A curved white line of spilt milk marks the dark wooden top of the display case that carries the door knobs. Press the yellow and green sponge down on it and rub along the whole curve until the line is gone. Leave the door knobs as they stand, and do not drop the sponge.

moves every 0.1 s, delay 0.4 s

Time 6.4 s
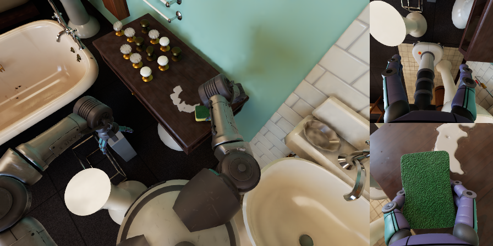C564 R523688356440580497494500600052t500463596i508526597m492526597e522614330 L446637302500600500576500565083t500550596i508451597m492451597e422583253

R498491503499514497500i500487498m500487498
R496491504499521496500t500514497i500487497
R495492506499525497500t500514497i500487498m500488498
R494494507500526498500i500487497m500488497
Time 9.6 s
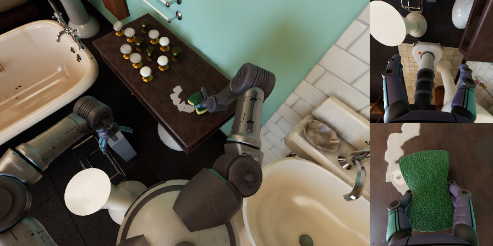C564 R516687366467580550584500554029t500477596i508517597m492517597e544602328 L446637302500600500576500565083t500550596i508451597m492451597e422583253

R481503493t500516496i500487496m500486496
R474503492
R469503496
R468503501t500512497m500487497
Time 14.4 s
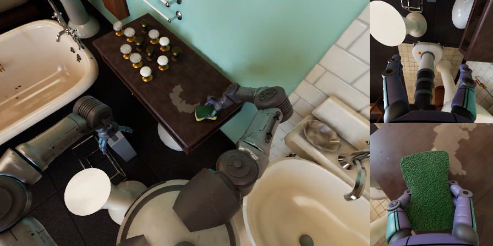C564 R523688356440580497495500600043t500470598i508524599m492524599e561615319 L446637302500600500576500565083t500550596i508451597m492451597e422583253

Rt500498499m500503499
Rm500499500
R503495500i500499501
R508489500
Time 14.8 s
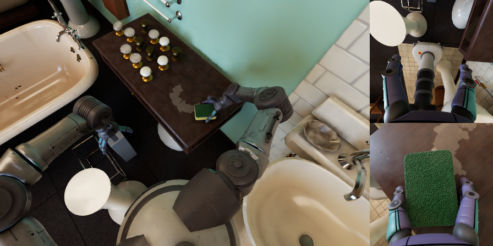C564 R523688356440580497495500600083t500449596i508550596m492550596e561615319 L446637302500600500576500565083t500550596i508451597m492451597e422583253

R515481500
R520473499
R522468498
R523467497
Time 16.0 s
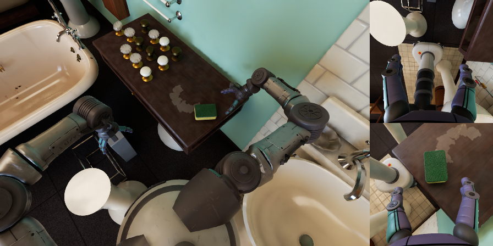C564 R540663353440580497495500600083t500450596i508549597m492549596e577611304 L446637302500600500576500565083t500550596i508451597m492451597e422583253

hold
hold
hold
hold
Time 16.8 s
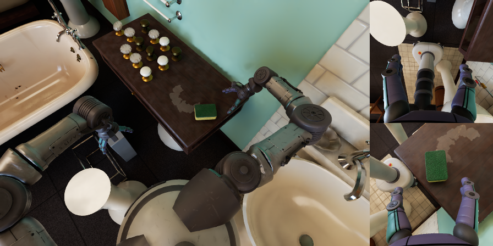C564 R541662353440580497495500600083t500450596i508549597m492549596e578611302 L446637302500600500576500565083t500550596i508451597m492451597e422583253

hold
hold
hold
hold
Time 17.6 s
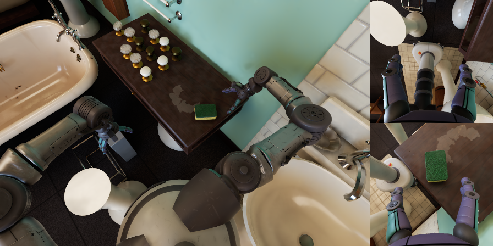C564 R541662353440580497495500600083t500450596i508549597m492549596e578611302 L446637302500600500576500565083t500550596i508451597m492451597e422583253

done
